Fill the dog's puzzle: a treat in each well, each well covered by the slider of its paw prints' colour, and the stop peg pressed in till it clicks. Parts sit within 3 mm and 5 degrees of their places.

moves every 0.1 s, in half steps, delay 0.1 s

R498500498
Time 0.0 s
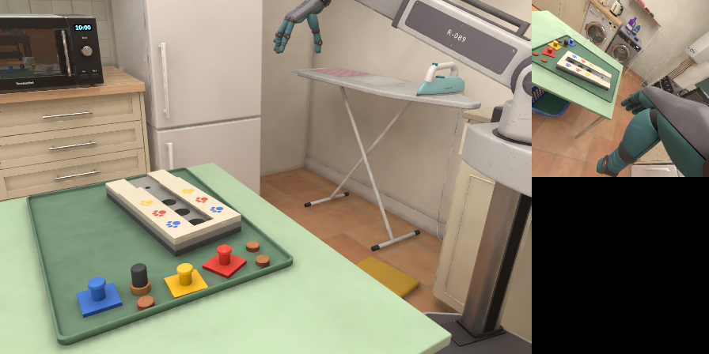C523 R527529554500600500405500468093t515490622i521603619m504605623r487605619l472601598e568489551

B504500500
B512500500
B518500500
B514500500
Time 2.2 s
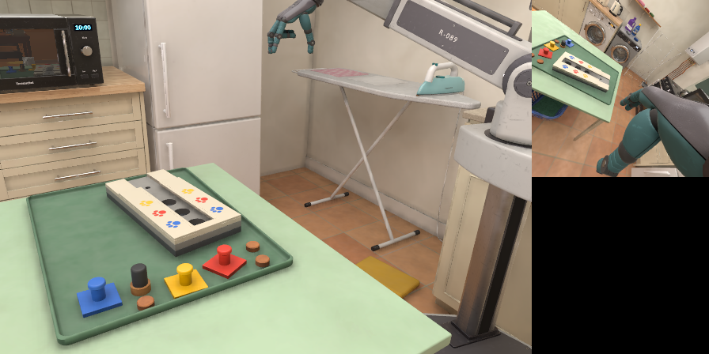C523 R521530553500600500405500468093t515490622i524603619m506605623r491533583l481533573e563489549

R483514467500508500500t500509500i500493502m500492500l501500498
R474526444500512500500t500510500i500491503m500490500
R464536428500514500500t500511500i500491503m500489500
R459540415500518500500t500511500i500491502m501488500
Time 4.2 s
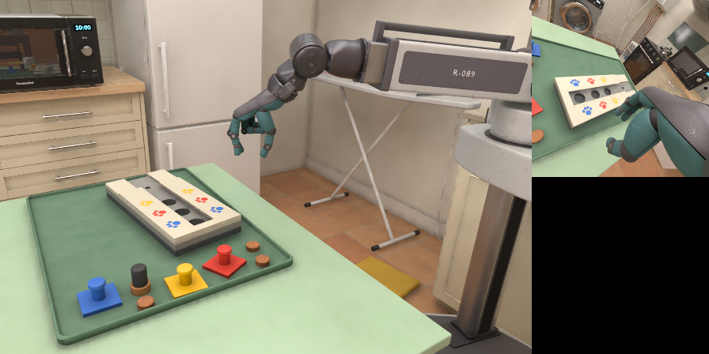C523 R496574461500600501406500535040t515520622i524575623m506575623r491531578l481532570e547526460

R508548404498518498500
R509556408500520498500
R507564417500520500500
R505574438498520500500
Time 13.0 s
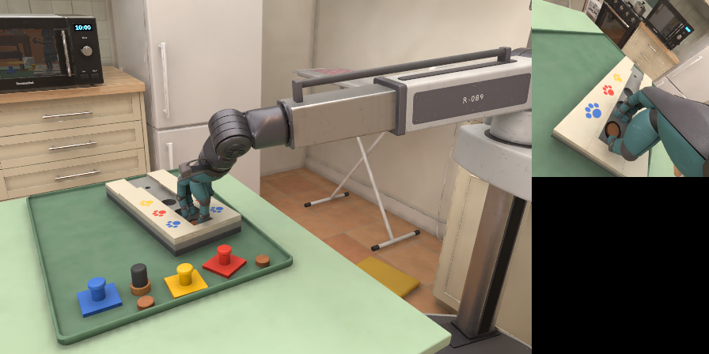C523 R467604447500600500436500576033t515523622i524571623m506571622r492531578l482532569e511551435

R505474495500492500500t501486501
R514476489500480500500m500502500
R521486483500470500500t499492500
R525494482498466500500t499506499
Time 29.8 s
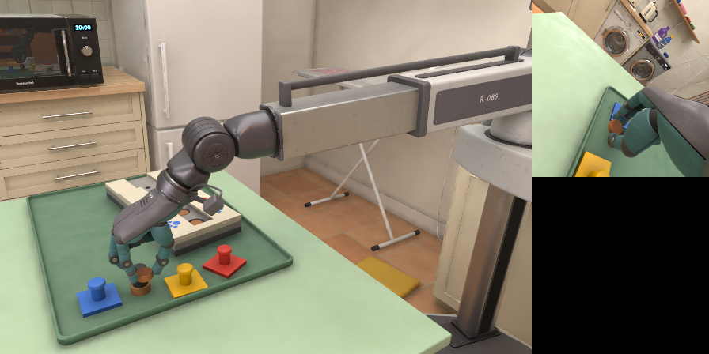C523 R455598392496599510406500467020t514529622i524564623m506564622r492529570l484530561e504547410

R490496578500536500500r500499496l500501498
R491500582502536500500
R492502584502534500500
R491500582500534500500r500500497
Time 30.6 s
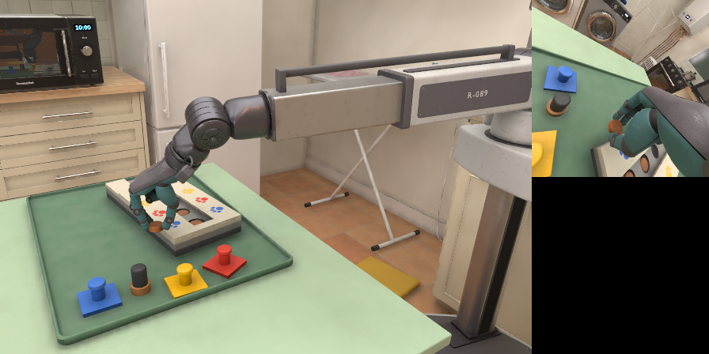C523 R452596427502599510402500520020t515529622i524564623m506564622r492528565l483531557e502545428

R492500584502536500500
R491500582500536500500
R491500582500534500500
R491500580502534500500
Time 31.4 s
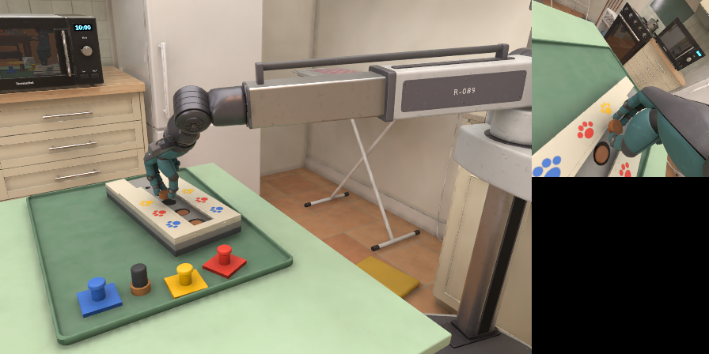C523 R448597463507599508426500567020t515529622i524564623m506564622r492528565l483531557e493546447

R496510528500516500500
R499506513502508500500
R499502504
hold
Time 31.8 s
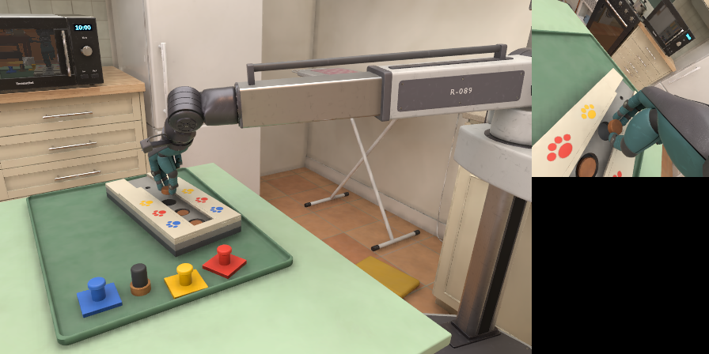C523 R448598470508599507435500576020t515529622i524564623m506564622r492528565l483531557e489547451

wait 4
R500500498
hold
hold
hold
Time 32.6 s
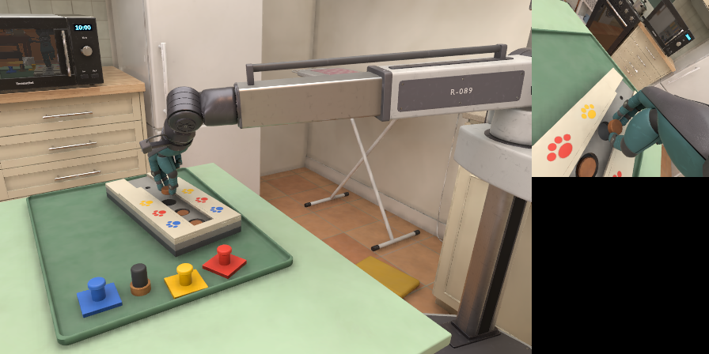C523 R448598470508599507435500576020t515529622i524564623m506564622r492528565l483531557e489547451

R500514498
R500526498
R498528498
R498524498
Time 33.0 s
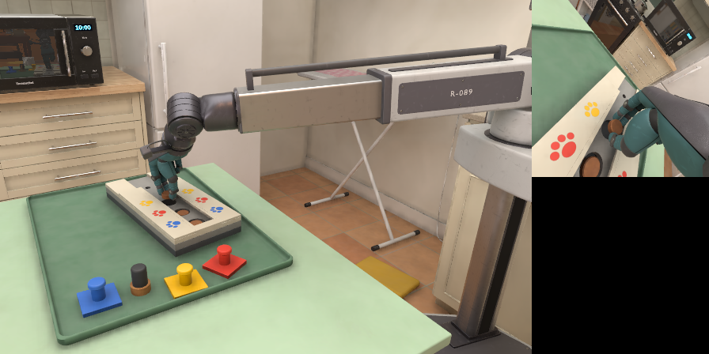C523 R448602470508599507435500576020t515529622i524564623m506564622r492528565l483531557e489549451

R500514500
R500504500
hold
hold
Rt501506498i499496499m500497499
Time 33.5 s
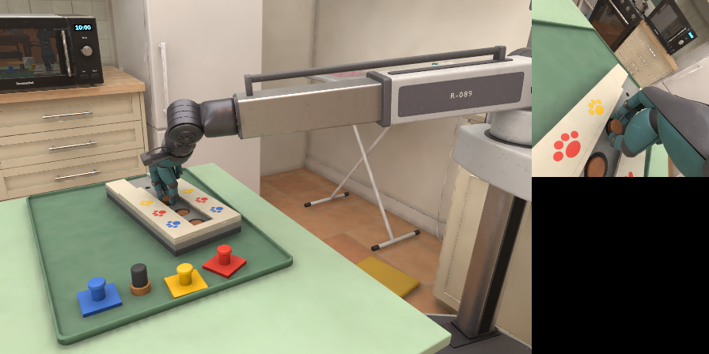C523 R448604470508599507435500576020t515529622i524564623m506564622r492528565l483531557e489552451

Rt501500500i500499500m500499500r500499500
R498498500t500499500i500501500m500501500r500499500
Ri500501500r500501500
R500500500t500500499i500501500m500502500r500501500
Rt500499500i500501500
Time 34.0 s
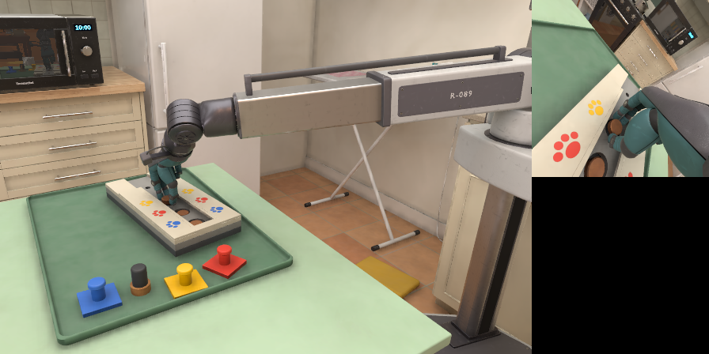C523 R447604470508599507435500576024t515527622i524566623m506565623r492528565l483531557e488552451

Rt500496500i500504500m500504500
Rr500500499
Rt500498500r500500503l500500502
Rr500500505l500499505
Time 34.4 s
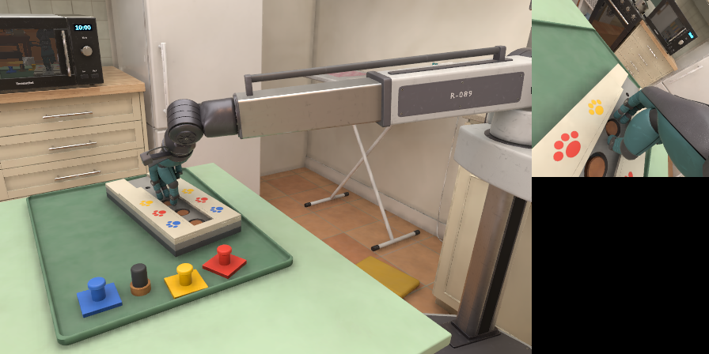C523 R448604470508599507435500576031t515523622i524570623m506569623r492528566l483531557e489552451

R500498500i500501500m500502500r499502508l499500509
R500484498t500497500i500504500m500505500r499502507l499500505
R498470490498496500500t500496500i500505500m500506500r499501504l500501504
R492470465498488500500r500501503l500502504
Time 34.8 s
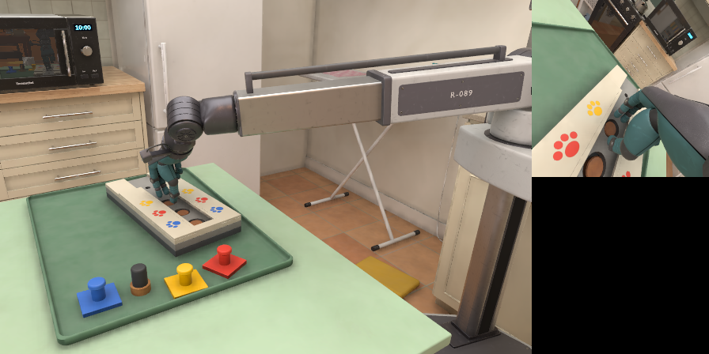C523 R447602469508599507435500576035t515522622i524572623m506572623r492530574l482530564e489551450

R488478435498478500500r500502503l500502506
R485486411497472503500r500501502l500501502
R485494401497470503500r500501502l500501502
R484500399496468501500l500500502
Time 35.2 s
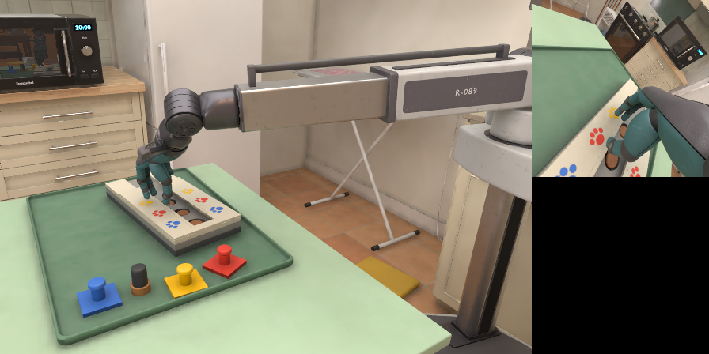C523 R445597454506600506423500564040t515520622i524575623m506576623r492531577l482532568e490546442

R484500399494468501500
R484500399495468503500
R484500399495468503500
R484500399494470501500
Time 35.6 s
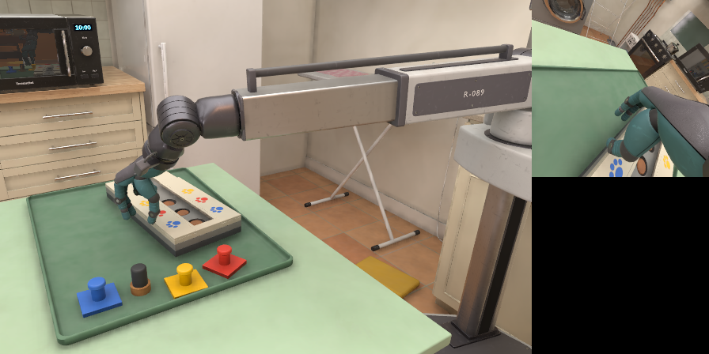C523 R442597434504600505411501546041t515520622i524575623m506576623r492531578l482532570e490546429

R484500399494470501500
R484502397494468501500
R483502401495468503500
R484502409495470503500
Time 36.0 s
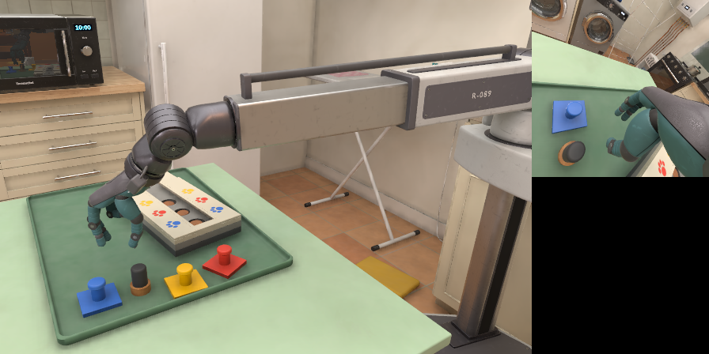C523 R438597411502600503403501523041t515520622i524575623m506576623r492531578l482532570e488546415

R487504421496474501500
R490506443496480501500
R492508465496486501500
R499506486
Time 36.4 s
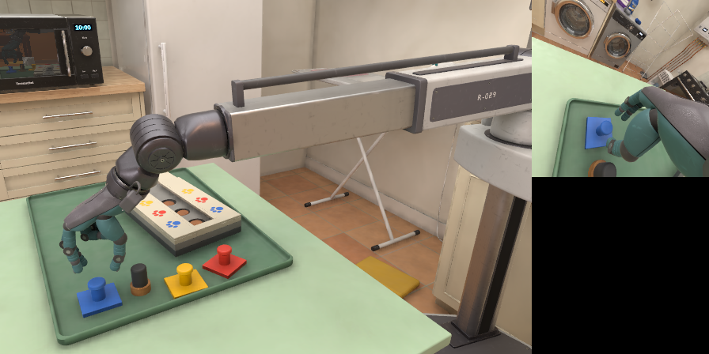C523 R435598393500600500400500503041t515520622i524575623m506576623r492531578l482532570e486547406

hold
hold
R498498502
hold
hold
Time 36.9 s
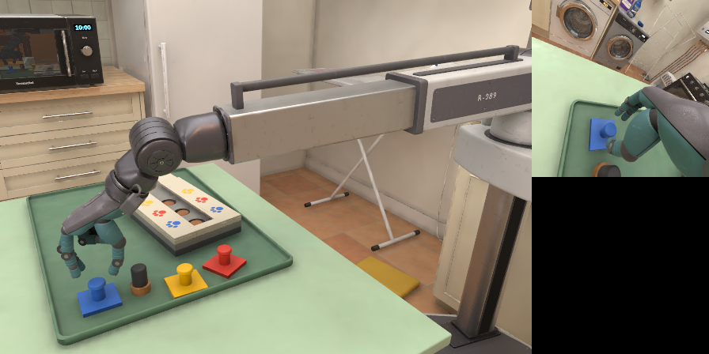C523 R435599392500600500400500501041t515520622i524575623m506576623r492531578l482532570e486548405

hold
hold
R498500502
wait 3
R498516502
R498534502
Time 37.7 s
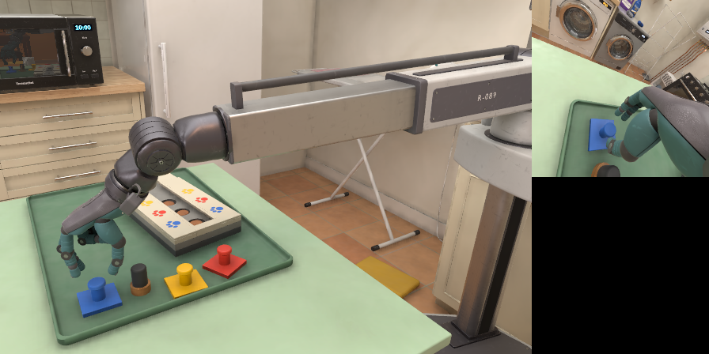C523 R435599392500600500400500501041t515520622i524575623m506576623r492531578l482532570e485548405

R498542502
R498538502
R498522500
R500506500
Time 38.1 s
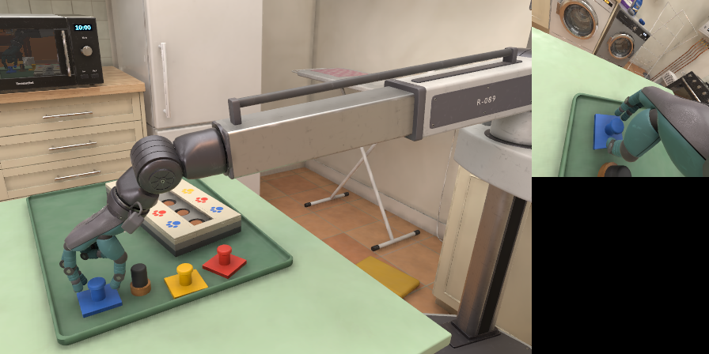C523 R435606392500600500400500501041t515520622i524575623m506576623r492531578l482532570e485555405

hold
hold
Rt500503500i499498500m500498500
R500498502t500506500i499494500m500495500
Rt500509500i500491500m500492500
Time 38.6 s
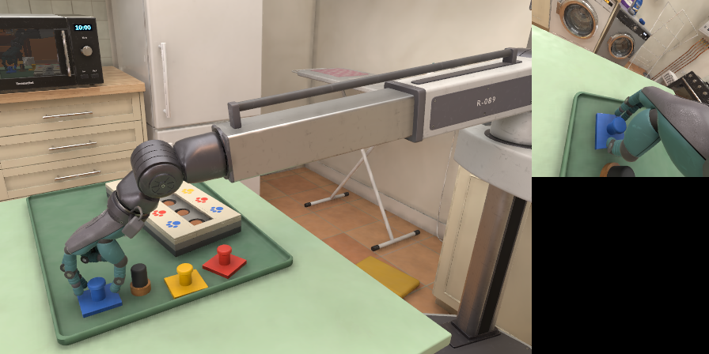C523 R435608392500600500400500501039t515521622i524574623m506575623r492531578l482532570e485555405

Rt500511500i500489500m500490500
Rt500511500i500489499m500489500
Rt500504500i500494499m500495500
Rt500499499i500499500m500495500
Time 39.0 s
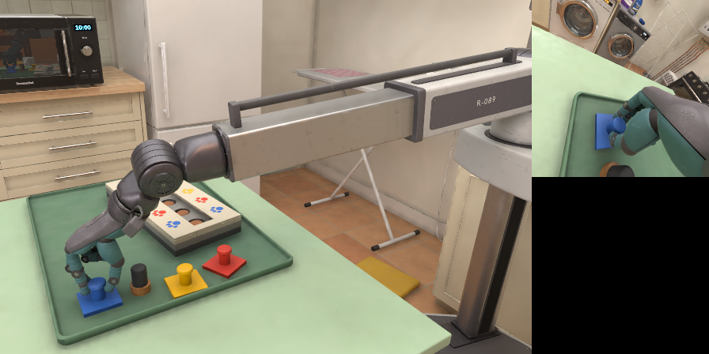C523 R435608392500600500400500501018t514530623i524564623m506563623r492531578l482532570e485555405

Rt501506497i499497499m500499499
Rt502516495i499493499m500495498r500499496l501500497
Rt503524491i498489497m499492496l501499496
Rt503523491i498488497m499490495r500499496l502499496
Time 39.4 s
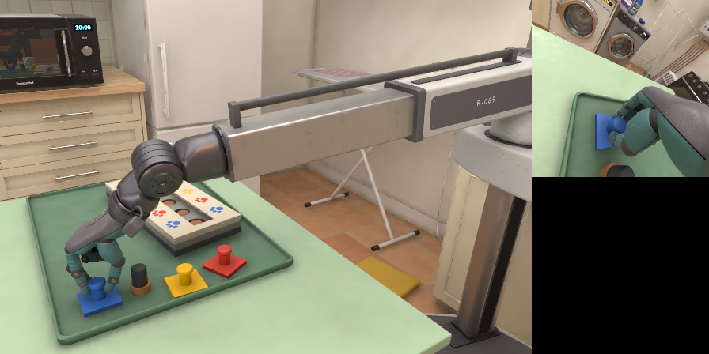C523 R435608392500600500400500501016t514532622i524564623m507562622r492531577l482532569e485555405

Rt502515495i498490498m499493497r500499496l502499496
R498496502r500499496l502500496
R499482504r500499496l501499496
R498464509500498500500m500495498r500499496l501499496
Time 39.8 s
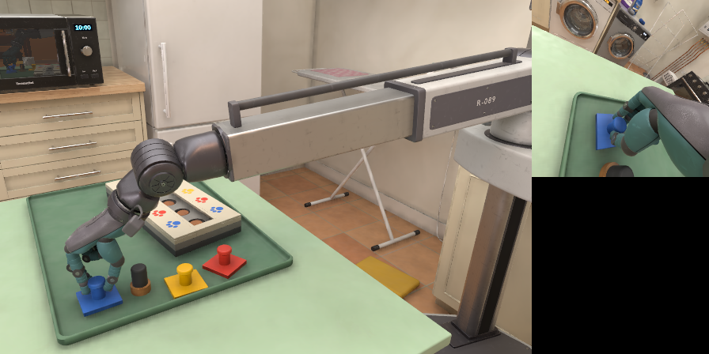C523 R435607392500600500400500501015t514532622i524563623m506561622r492530573l484531563e485555405

R496444529r500499496l500499496
R495436552500498500500
R493454579500496500500r500499496
R491478598t503517494m500494498r500499496l500501499
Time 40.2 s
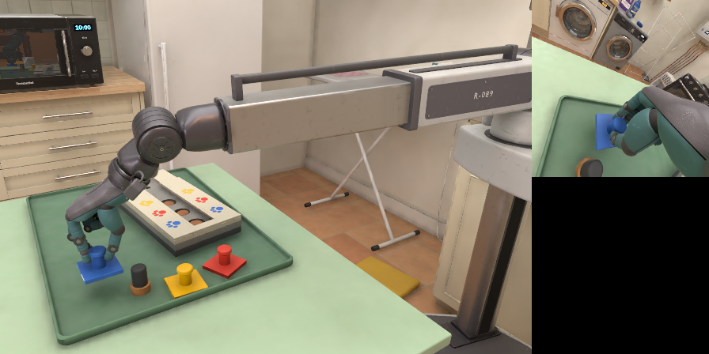C523 R434595400500600500400500500015t514532622i524563623m506560622r492529569l484530559e485546411

R489492609500496500500t503519492i498489497m500493497r500500496l500501499
R489496609500496500500t504521492i498488497m500492497l500501499
R489498609500496500500t504522491i498487497r500500497
R489500609500496500500m500492496r500500497
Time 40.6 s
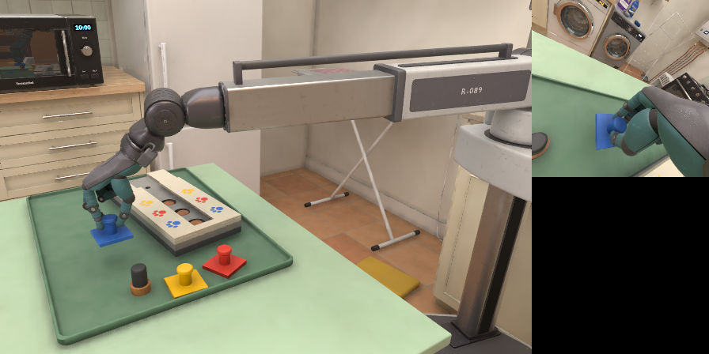C523 R432594424500600500400500496014t514532622i524563623m506560622r492528566l483531557e484543432

R491500608
R491500608502498500500
R490500606502496500500
R488500607500496500500
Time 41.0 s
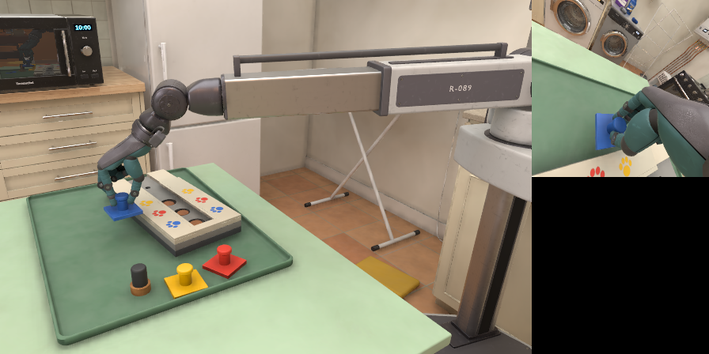C523 R430594448500600500400500494014t514532622i524563623m506560622r492528564l483531557e482543453

R489500609500496500500
R491500608
R490498606500498502500
R490498606500496502500
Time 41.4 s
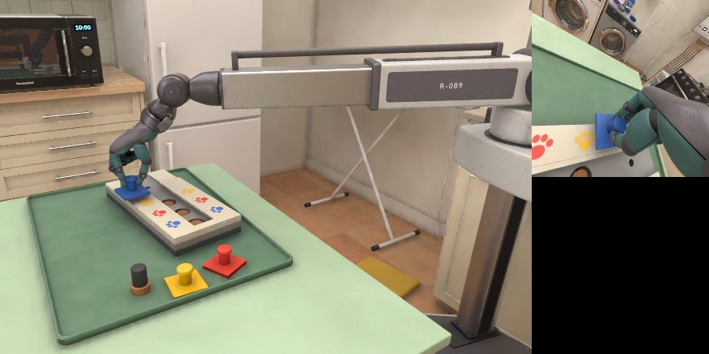C523 R428594468500600500400500491014t514532622i524563623m506560622r492528564l483531557e480543474

R491502600500496500500
R491504592
R492506567502498500500
R495508544
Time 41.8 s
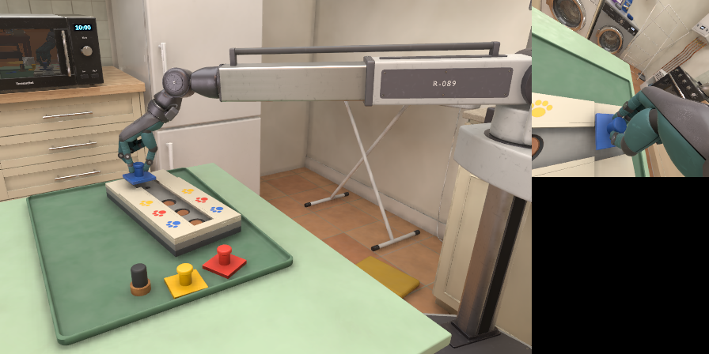C523 R426594490500600500401500489014t514532622i524563623m506560622r492528564l483531557e478544494

R498506519
R499502504500500500500t503515495i498491498m500496499l501500500
Rr499501498
hold
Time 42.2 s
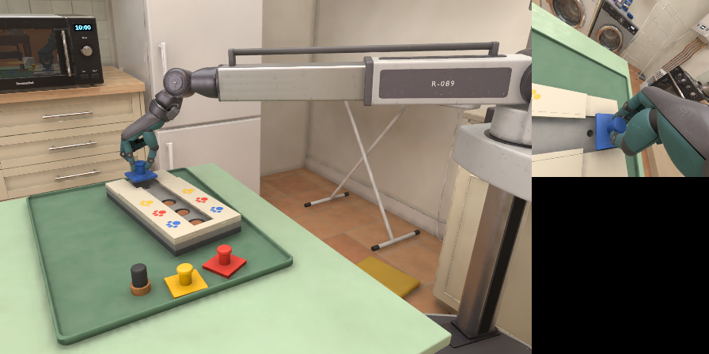C523 R425595496500600500401500488015t514532622i524563623m506560622r492528564l483531557e477545499

hold
hold
R502500498
hold
hold
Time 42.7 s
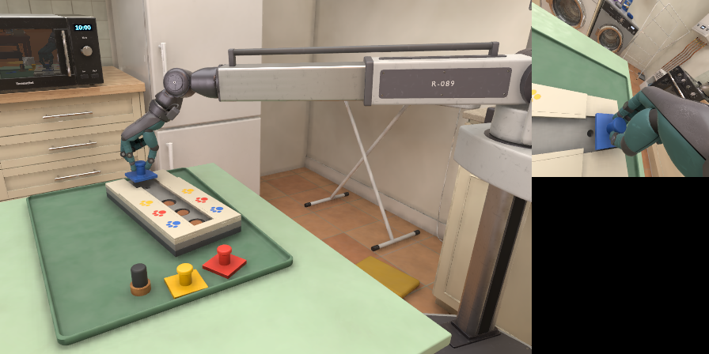C523 R425595496500600500401500488015t514531622i524563623m506560622r492529564l483531556e477545499

R500500498
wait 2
R500506500501498496500
R500512500502496491500
R500514498505496493500
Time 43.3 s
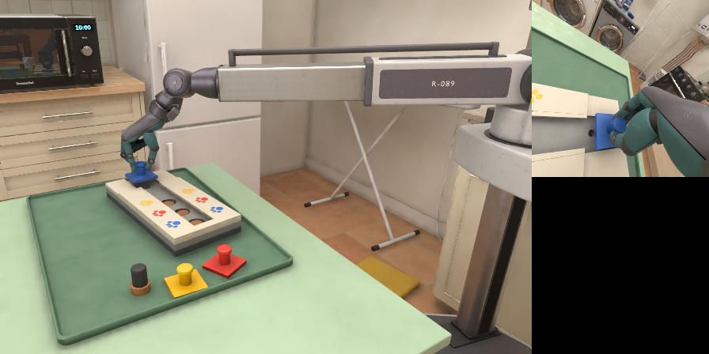C523 R426596496501600501401501487015t514531622i524563623m506560622r492529564l483531556e477545499

R498512498505498495500
R495506497502500498500
R494502493498500502500
R501504494495500507500
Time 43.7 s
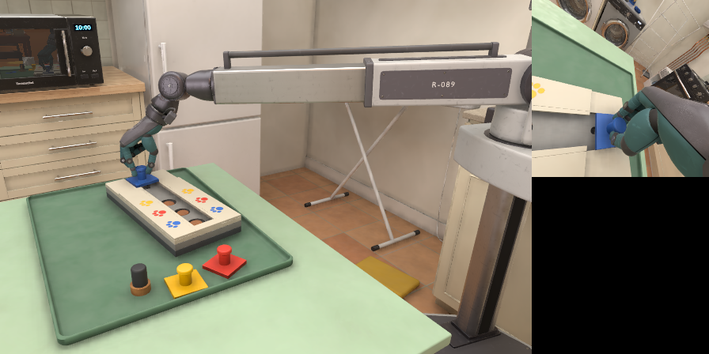C523 R425598496505600503401506486015t514531622i524563623m506560622r492529564l483531556e474546498

R505506497492500510500t502518494r500500499l500500501
R506508499493500508500t503521492i499490497m500496498
R506508499497500505500t503523491i498489497m500495498
Rt502517494i499491498m500497499
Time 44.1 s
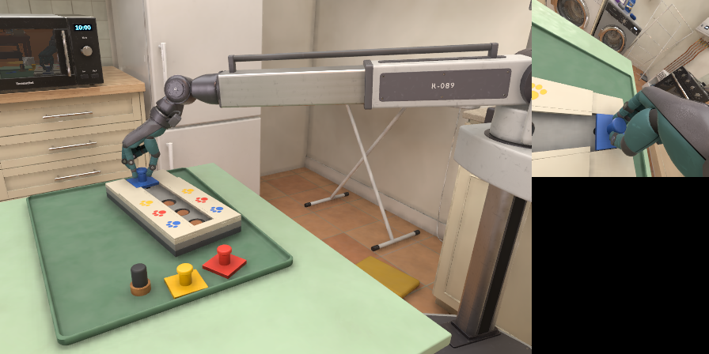C523 R426600495500600499401500486015t514531622i524563623m506560622r492529564l483531556e477549499

R500502500498500500500t502515495
hold
Rm500496498
R502502498
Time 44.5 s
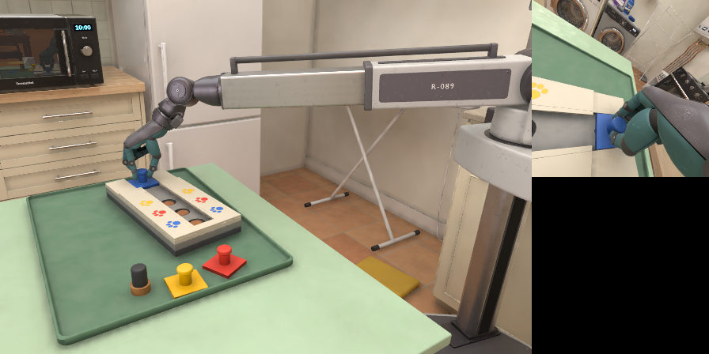C523 R427600495499600498401499486015t515532622i524563623m506560622r492529564l483531556e478549500

R508500490t502518494i498489497m500495498
R516500480t502515495i498490498m500496499
R525500466
R537500453t502517494i498489497m500495498
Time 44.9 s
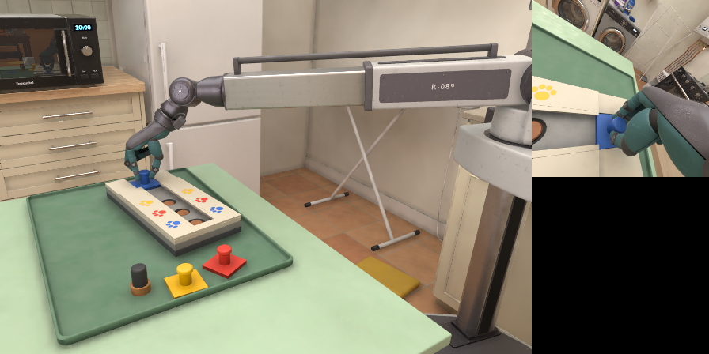C523 R429600492499600498401499486015t514532622i524564623m506561622r492529564l483531556e480549498

R550500440
R558500428t502519493i498488497
R561500423t503521492i498488497m500494497
R563500421t503522492i498487497m499493497
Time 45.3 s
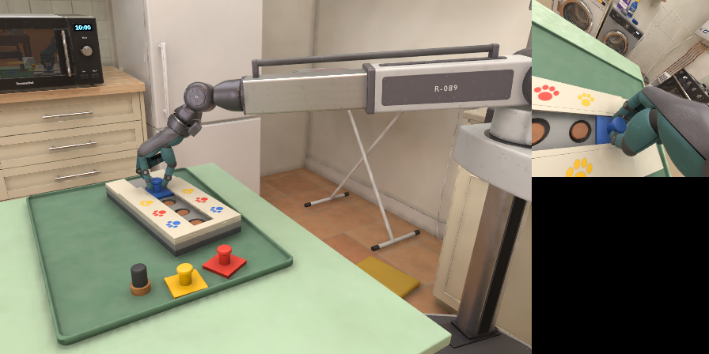C523 R441600478499600498401498486015t514532622i524563623m506560622r492529564l483531556e491549487

R563500423t503522491
R563500423
R563500423
R562500425
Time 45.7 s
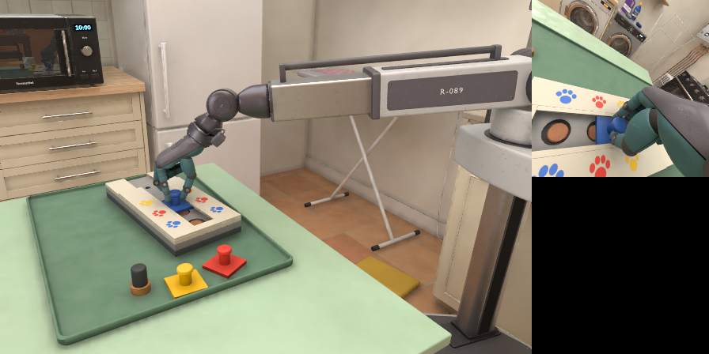C523 R455600461498600498401498486014t514532622i525562623m505560622r492529564l483531556e505549472

R552500436
R542500448
R529500463
R518500478
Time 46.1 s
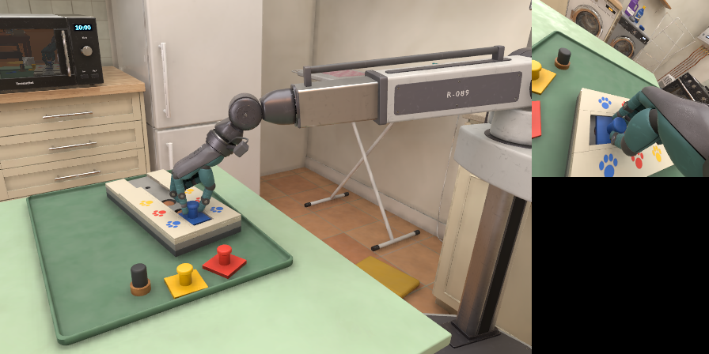C523 R466600448498600498401498486014t514532622i525562623m505560622r492529564l483531556e517549460

R506500490
hold
R500500498
hold
Rt503516494i498490497m500495498
R500498498t501506498i499497499m500498499r500500499
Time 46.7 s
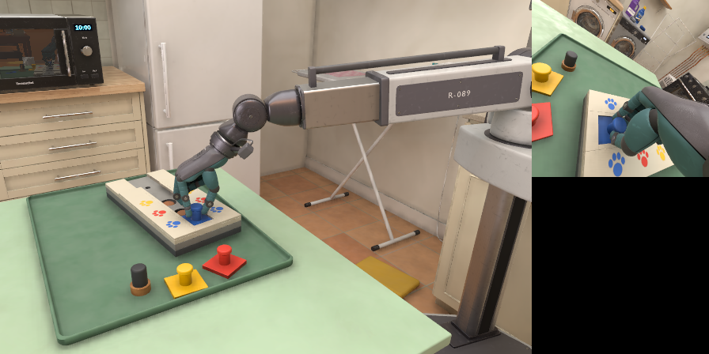C523 R468600446499600498401498486014t514532622i524563623m505560622r492529564l483531556e519549458

Rt500499500i500501500m500501500r500499500
Rr499500500
Ri500501500m500501500r500501500
Rt500500499m500501500r500501500
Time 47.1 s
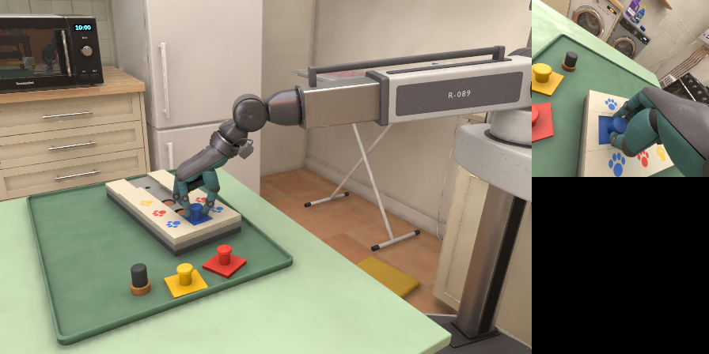C523 R468600446499600498401498486018t514530622i525565623m505562622r492528564l483531557e519549458

Rt500498500i500503500m500503500
Rt501494500i500507500m500507500r500500503l500500503
Rt501490500i500509500m501512500r499501507l500500504
Rt501492500r499501506l500500509
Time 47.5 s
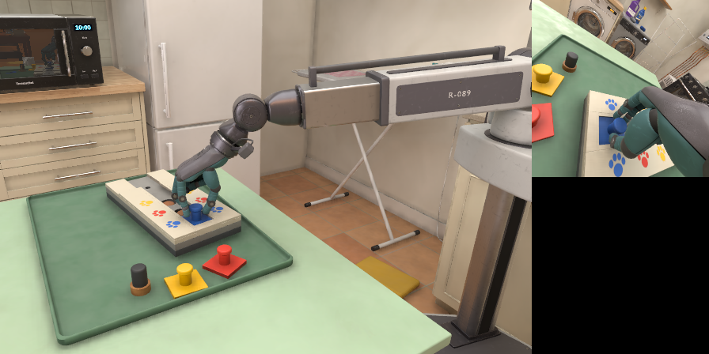C523 R468600446499600498401498486026t514526622i524569623m505567622r492529566l483531558e520548458

Ri499504500m501506500l500500505
Rr500501507l500501508
Rr500500505
R498500502r500501504l500501506
